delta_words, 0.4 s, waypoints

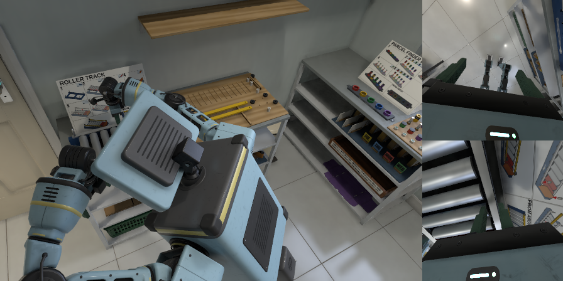R -405 1026 1010, 1 100 1, -44 0 90, 26. L -309 815 445, 0 100 0, 31 0 95, 110. Base. Camera 1880, 5 75 66, 100 -7 0

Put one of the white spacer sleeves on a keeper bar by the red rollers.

R right 75 up 37 away 35 cw 5 L right 0
